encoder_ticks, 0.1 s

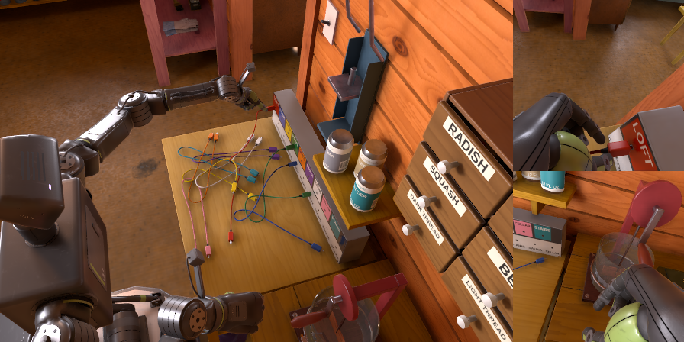R joints 108 74 -76 133 -96 80 -98, 400 -219 253, 9 37 -93, 97 -23 0, 12, tips 15 28 124, 15 66 125, 7 44 74, -10 40 66, -22 40 59. L joints 76 54 -68 60 50 -63 122, 674 518 103, 68 -24 -69, 2 -94 34, 4, tips 14 -32 125, 16 -59 124, 6 -44 74, -10 -40 66, -21 -39 60. Torso joints 283. Base. Camera 324 -541 1125, 18 59 -78, 96 -28 1
3275,2891,1181,3562,953,2960,937,12,15,28,124,15,66,125,7,44,74,-10,40,66,-22,40,59,2909,2661,1270,2732,2621,1326,3439,4,14,-32,125,16,-59,124,6,-44,74,-10,-40,66,-21,-39,60,283,0,0,2048

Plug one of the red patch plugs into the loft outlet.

3275,2892,1181,3563,953,2961,937,12,14,28,125,15,66,125,7,43,73,-10,40,66,-22,40,59,2907,2663,1271,2734,2622,1328,3439,6,15,-32,125,15,-62,126,6,-44,75,-10,-40,67,-21,-39,60,283,0,0,2048
